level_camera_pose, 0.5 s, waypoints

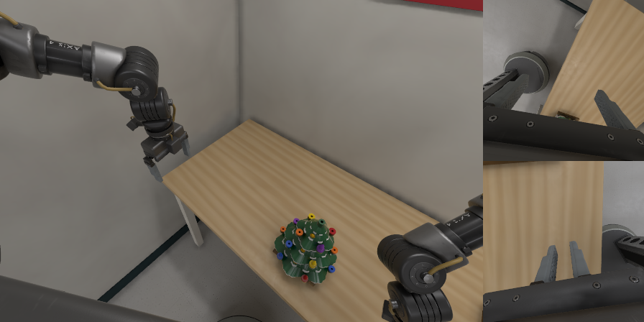R 393 668 37, 29 94 -17, -52 0 -86, 22. L -207 476 421, 0 100 0, 52 0 85, 110. Base. Camera 813, 0 74 67, 100 0 0
R598667259529594483448500414022 L448619355500600500552500585110 B500500500

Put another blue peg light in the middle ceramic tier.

R633671252525594477433500426025
